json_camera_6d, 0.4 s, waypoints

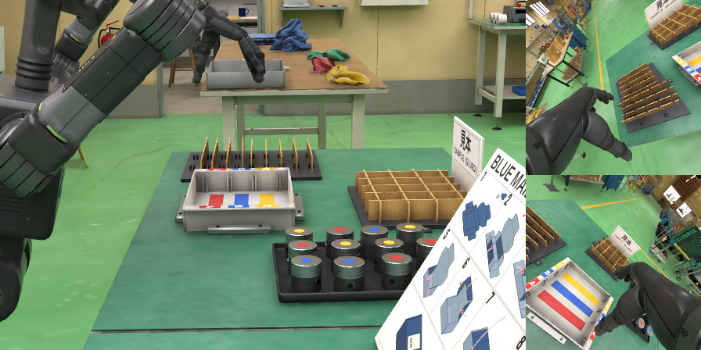R -69 -191 1552, 1 97 25, 98 -6 17, 96, tips 15 -12 123, 21 106 124, 4 106 125, -13 107 122, -28 104 102. L -222 -296 1971, 1 97 25, -98 6 -17, 96, tips 15 12 123, 24 -105 124, 6 -106 125, -10 -40 77, -21 -38 76. Base. Camera 486, -2 -97 -26
{"right": {"position": [-0.069, -0.191, 1.552], "rotation": [-0.177, -0.248, 0.952, 0.984, -0.057, 0.168], "gripper": 0.096, "thumb": [0.015, -0.012, 0.123], "index": [0.021, 0.106, 0.124], "middle": [0.004, 0.106, 0.125], "ring": [-0.013, 0.107, 0.122], "little": [-0.028, 0.104, 0.102]}, "left": {"position": [-0.222, -0.296, 1.971], "rotation": [0.176, 0.248, -0.953, -0.984, 0.058, -0.167], "gripper": 0.096, "thumb": [0.015, 0.012, 0.123], "index": [0.024, -0.105, 0.124], "middle": [0.006, -0.106, 0.125], "ring": [-0.010, -0.040, 0.077], "little": [-0.021, -0.038, 0.076]}, "base": [0.000, 0.000, 0.000]}

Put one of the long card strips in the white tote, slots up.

{"right": {"position": [-0.068, -0.190, 1.550], "rotation": [-0.177, -0.249, 0.952, 0.984, -0.058, 0.168], "gripper": 0.096, "thumb": [0.015, -0.012, 0.123], "index": [0.021, 0.106, 0.124], "middle": [0.004, 0.106, 0.125], "ring": [-0.013, 0.107, 0.122], "little": [-0.028, 0.104, 0.102]}, "left": {"position": [-0.222, -0.296, 1.971], "rotation": [0.176, 0.249, -0.952, -0.984, 0.058, -0.167], "gripper": 0.094, "thumb": [0.015, 0.006, 0.124], "index": [0.024, -0.095, 0.125], "middle": [0.006, -0.099, 0.125], "ring": [-0.010, -0.040, 0.066], "little": [-0.021, -0.039, 0.059]}, "base": [0.000, 0.000, 0.000]}
